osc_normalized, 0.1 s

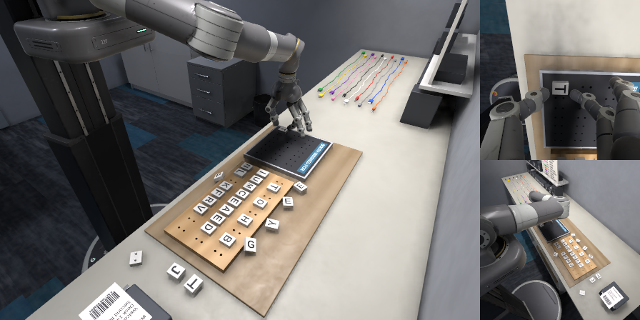R 487 414 844, 1 -1 -100, 98 -18 1, 38, tips 0 -32 176, 30 98 175, 0 29 178, -30 99 175. Camera 755 -492 1373, -36 71 -60, 90 44 -2

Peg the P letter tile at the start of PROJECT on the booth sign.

[-0.042, -0.136, 0.045, -0.003, -0.048, -0.090, 0.51, 0.000, 0.000, 0.000, 0.000, 0.024, -0.014, 0.000, 0.000, 0.000, 0.000, 0.012, -0.008]
